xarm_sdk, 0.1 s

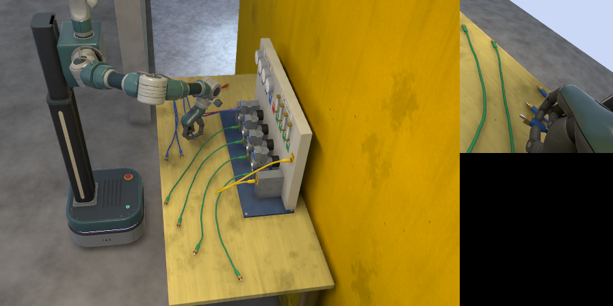R 466 -303 62, 9 -23 -97, -93 -36 0, 0, tips 18 37 106, 19 58 108, 7 45 63, -11 43 56, -22 42 51. Base. Camera 348 -1707 1295, 14 72 -68, 99 -15 5
arm.set_servo_cartesian([466.4, -303.3, 62.4, -179.9, -14.3, -68.8])
arm.set_gripper_position(0)
arm.move_thumb(18.5, 36.9, 105.8)
arm.move_index(18.7, 57.7, 107.9)
arm.move_middle(6.7, 44.9, 62.9)
arm.move_ring(-10.5, 43.3, 55.6)
arm.move_little(-22.1, 41.7, 50.8)
base.move(0.0, 0.0, 0.0)

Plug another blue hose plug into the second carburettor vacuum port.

arm.set_servo_cartesian([485.1, -307.7, 73.0, -179.9, -15.1, -57.8])
arm.move_thumb(20.0, 56.0, 93.3)
arm.move_index(22.7, 37.6, 93.8)
arm.move_middle(6.7, 44.9, 62.8)
arm.move_ring(-10.7, 43.7, 55.3)
arm.move_little(-21.7, 41.6, 50.8)
